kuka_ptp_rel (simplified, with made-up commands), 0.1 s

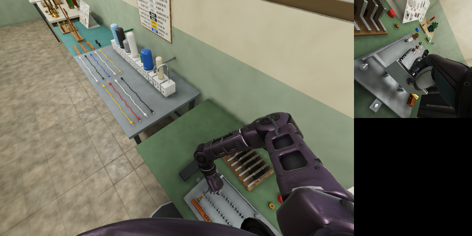R joints 69 23 -134 96 92 -71 -156, 256 -149 97, -16 11 -98, -68 -74 3, 5, tips 14 32 103, 18 49 104, 2 49 103, -9 34 55, -18 32 50. Torso joints 901. Base. Camera 125 2 793, 59 4 -81, 6 -100 0

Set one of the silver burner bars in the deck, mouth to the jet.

PTP_REL {A1 -0.35, A2 -0.15, A3 0.02, A4 -0.54, A5 -0.07, A6 0.10, A7 -0.23}
GRIP(0.0)
